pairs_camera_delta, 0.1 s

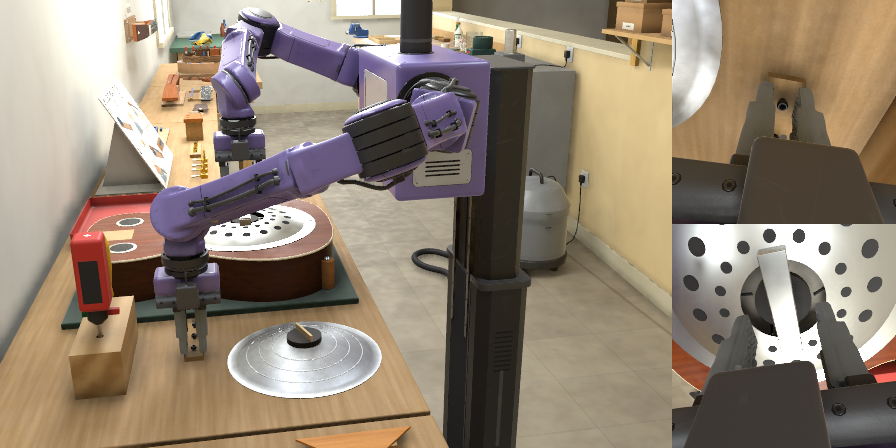R -182 -57 1419, 2 95 33, -99 7 -15, 50. L -223 185 1137, 2 95 32, -99 7 -15, 18. Base. Camera 552, -2 -95 -32

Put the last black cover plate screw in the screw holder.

R: position x=+2 y=+14 z=+5 | L: position x=+0 y=-1 z=+0 grip=+1 | base forward=+0 left=+0 turn_left=+0.0
